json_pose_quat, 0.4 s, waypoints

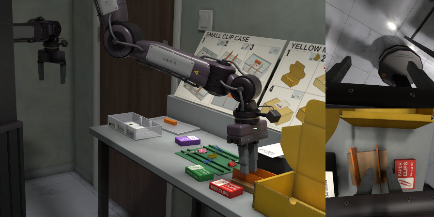R 131 -697 858, -5 -14 -99, -95 30 1, 25. L 432 278 932, 0 0 -100, 0 -100 0, 110. Base. Camera -912 -1031 1274, 84 48 -24, 50 -86 4
{"right": {"position": [0.131, -0.697, 0.858], "rotation": [0.062, 0.590, -0.804, 0.042], "gripper": 0.025}, "left": {"position": [0.432, 0.278, 0.932], "rotation": [0.000, -1.000, 0.000, 0.001], "gripper": 0.110}, "base": [0.000, 0.000, 0.000]}

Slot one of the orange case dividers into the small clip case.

{"right": {"position": [0.132, -0.696, 0.842]}}
